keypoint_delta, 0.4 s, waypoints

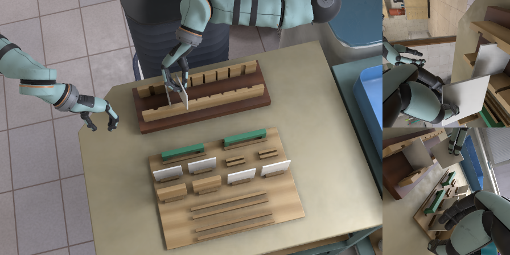R -273 1067 462, 5 94 -34, 99 -1 14, 26, tips 13 20 105, 18 58 106, 4 59 105. L -82 1079 571, 24 71 -66, 94 0 34, 0, tips 12 -33 104, 18 -45 105, 3 -44 104. Base. Camera 1232, -5 92 39, 100 5 0

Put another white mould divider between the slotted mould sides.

R500500500496500499505500500t500499501i500500500m500500500 L504509530484500494474500497t500488496i499506498m501506497 B500500500
